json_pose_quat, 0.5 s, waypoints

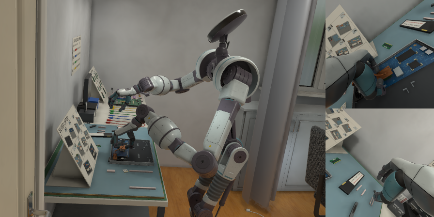R 623 -285 179, 40 -6 -91, 90 22 38, 46, tips 21 25 153, 34 91 155, 9 92 155. L 586 90 39, -3 5 -100, -100 3 3, 13, tips 25 -34 133, 26 -81 135, 9 -55 88. Base. Camera 702 1826 751, -18 -95 -25, -98 15 11
{"right": {"position": [0.623, -0.285, 0.179], "rotation": [0.179, 0.616, 0.760, 0.108], "gripper": 0.046, "thumb": [0.021, 0.025, 0.153], "index": [0.034, 0.091, 0.155], "middle": [0.009, 0.092, 0.155]}, "left": {"position": [0.586, 0.090, 0.039], "rotation": [0.007, -0.695, 0.718, 0.029], "gripper": 0.013, "thumb": [0.025, -0.034, 0.133], "index": [0.026, -0.081, 0.135], "middle": [0.009, -0.055, 0.088]}, "base": [0.000, 0.000, 0.000]}

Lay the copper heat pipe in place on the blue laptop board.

{"right": {"position": [0.623, -0.285, 0.178], "index": [0.034, 0.092, 0.155], "middle": [0.009, 0.091, 0.155]}, "left": {"position": [0.589, 0.086, 0.033], "rotation": [0.011, -0.694, 0.719, 0.026], "gripper": 0.000, "thumb": [0.026, -0.037, 0.132], "index": [0.027, -0.077, 0.134]}}
